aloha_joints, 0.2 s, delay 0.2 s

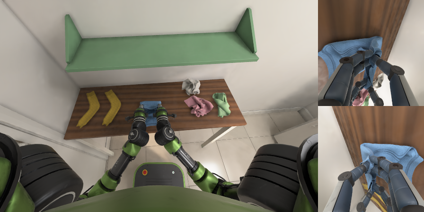R joints -46 -15 124 -61 -47 -118, 475 2 881, 68 12 -72, -73 0 -68, 0, tips 0 -6 146, 12 5 147, -12 5 147. L joints -34 -23 130 -62 -45 -117, 470 101 881, 69 -1 -73, 72 12 68, 0, tips 0 7 146, 12 -4 146, -12 -4 147. Torso joints 551. Base. Camera 99 0 1542, 52 0 -85, 0 -100 0
[-0.602, -0.410, 2.270, -1.077, -0.780, -2.038, 0.00, 0.000, 0.007, 0.146, 0.012, -0.004, 0.146, -0.012, -0.004, 0.147, -0.795, -0.268, 2.165, -1.068, -0.819, -2.064, 0.00, 0.000, -0.006, 0.146, 0.012, 0.005, 0.147, -0.012, 0.005, 0.147, 0.551, 0.000, 0.000, 0.000]

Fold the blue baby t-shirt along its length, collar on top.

[-0.642, -0.449, 2.230, -1.209, -0.770, -1.887, 0.00, 0.000, -0.018, 0.131, 0.012, 0.013, 0.137, -0.012, 0.015, 0.137, -0.830, -0.311, 2.132, -1.191, -0.803, -1.926, 0.00, 0.000, 0.019, 0.131, 0.012, -0.015, 0.137, -0.012, -0.013, 0.137, 0.551, 0.000, 0.000, 0.000]
